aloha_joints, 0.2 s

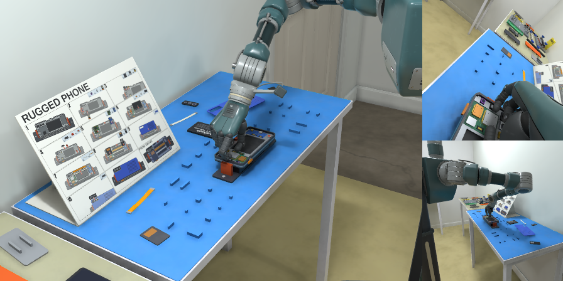R joints 80 45 -109 113 56 -33 25, 462 -16 38, 1 2 -100, 53 85 2, 14, tips 17 27 106, 18 67 108, 6 45 64, -10 43 57, -22 42 51. Torso joints 700. Base. Camera 423 1212 799, 7 -86 -50, -100 -6 -3
[1.396, 0.786, -1.907, 1.969, 0.976, -0.569, 0.442, 0.14, 0.017, 0.027, 0.106, 0.018, 0.067, 0.108, 0.006, 0.045, 0.064, -0.010, 0.043, 0.057, -0.022, 0.042, 0.051, 0.700, 0.000, 0.000, 0.000]

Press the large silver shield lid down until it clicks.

[1.405, 0.819, -1.890, 2.004, 0.975, -0.556, 0.441, 0.14, 0.017, 0.027, 0.106, 0.018, 0.068, 0.108, 0.006, 0.044, 0.065, -0.010, 0.042, 0.058, -0.021, 0.041, 0.052, 0.700, 0.000, 0.000, 0.000]
